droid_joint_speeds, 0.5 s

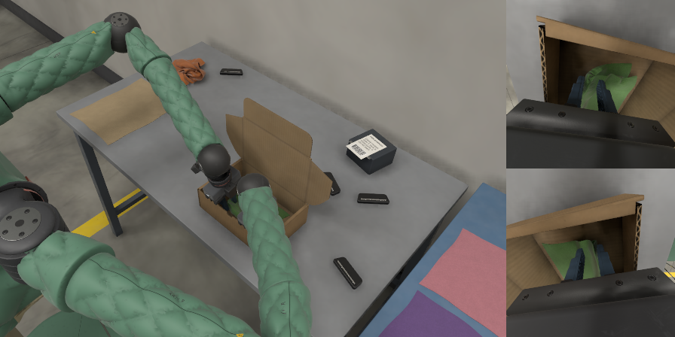R joints 92 78 -107 131 73 -70 -34, 588 -388 34, 19 5 -98, -98 1 -19, 24. L joints 98 2 -109 106 81 -70 16, 589 -258 35, 18 -5 -98, 98 0 18, 24. Torso joints 620. Base. Camera 25 -889 1052, 51 48 -72, 69 -72 1

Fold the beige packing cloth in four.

[0.03, 0.01, 0.03, 0.01, 0.10, -0.08, -0.02, 0.78, 0.02, 0.01, 0.04, 0.02, 0.06, -0.03, -0.04, 0.78, 0.000, 0.000, 0.000, 0.000]
